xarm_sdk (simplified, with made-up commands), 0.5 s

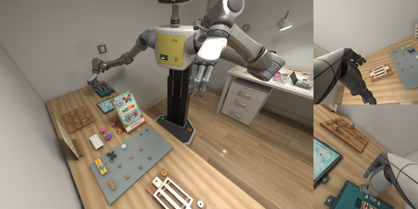R 440 -587 87, -10 3 -99, 95 -30 -11, 10, tips 15 32 134, 17 69 135, 7 47 73, -11 44 65. L 593 356 474, 0 0 -100, -100 0 0, 104, tips 9 10 133, 25 -112 135, 7 -113 135, -11 -113 131. Base. Camera 1015 451 712, -65 -43 -63, -52 85 -4
right.set_servo_cartesian([440.3, -587.3, 87.3, -173.8, 0.2, 72.2])
right.set_gripper_position(83)
right.move_thumb(15.5, 31.8, 134.2)
right.move_index(16.9, 69.1, 135.4)
right.move_middle(7.3, 47.3, 73.2)
right.move_ring(-10.8, 44.0, 65.4)
left.set_servo_cartesian([593.2, 355.7, 473.6, 179.8, 0.0, -90.0])
left.set_gripper_position(850)
left.move_thumb(8.8, 9.9, 133.1)
left.move_index(24.9, -112.5, 134.8)
left.move_middle(6.5, -112.6, 135.3)
left.move_ring(-11.3, -113.2, 131.3)
base.move(0.0, 0.0, 0.0)

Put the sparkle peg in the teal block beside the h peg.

right.set_servo_cartesian([546.6, -513.1, 95.7, -176.6, 0.0, 72.4])
right.set_gripper_position(87)
right.move_thumb(15.9, 32.3, 134.1)
right.move_index(16.8, 68.4, 135.4)
right.move_middle(6.5, 47.0, 80.5)
right.move_ring(-10.8, 43.0, 71.3)
left.set_servo_cartesian([593.1, 355.7, 473.7, 179.9, 0.0, -90.0])
